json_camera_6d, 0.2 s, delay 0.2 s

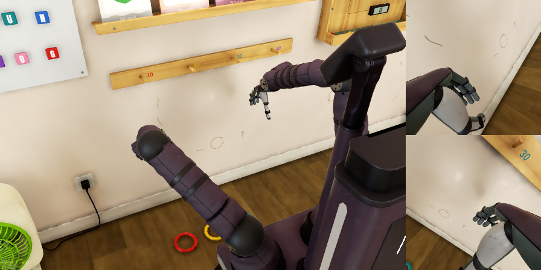R 254 -112 1576, 1 81 59, -41 -53 74, 114, tips 15 -24 137, 21 109 141, 4 109 141, -13 110 136, -28 111 118. L -189 147 1591, 8 76 65, -6 65 -75, 27, tips 16 -21 139, 21 -62 140, 4 -65 140, -12 -67 136, -27 -70 121. Camera 1442, -1 -81 -59
{"right": {"position": [0.254, -0.112, 1.576], "rotation": [-0.911, 0.254, -0.325, -0.412, -0.533, 0.739], "gripper": 0.114, "thumb": [0.015, -0.024, 0.137], "index": [0.021, 0.109, 0.141], "middle": [0.004, 0.109, 0.141], "ring": [-0.013, 0.110, 0.136], "little": [-0.028, 0.111, 0.118]}, "left": {"position": [-0.189, 0.147, 1.591], "rotation": [0.995, -0.026, -0.096, -0.055, 0.654, -0.755], "gripper": 0.027, "thumb": [0.016, -0.021, 0.139], "index": [0.021, -0.062, 0.140], "middle": [0.004, -0.065, 0.140], "ring": [-0.012, -0.067, 0.136], "little": [-0.027, -0.070, 0.121]}}

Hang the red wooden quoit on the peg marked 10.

{"right": {"position": [0.254, -0.112, 1.576], "rotation": [-0.911, 0.253, -0.325, -0.412, -0.533, 0.739], "gripper": 0.114, "thumb": [0.015, -0.024, 0.137], "index": [0.021, 0.109, 0.141], "middle": [0.004, 0.109, 0.141], "ring": [-0.013, 0.110, 0.136], "little": [-0.028, 0.111, 0.118]}, "left": {"position": [-0.167, 0.243, 1.666], "rotation": [0.994, -0.005, -0.105, -0.073, 0.685, -0.725], "gripper": 0.033, "thumb": [0.015, -0.018, 0.139], "index": [0.021, -0.067, 0.140], "middle": [0.004, -0.066, 0.140], "ring": [-0.013, -0.067, 0.136], "little": [-0.027, -0.070, 0.121]}}
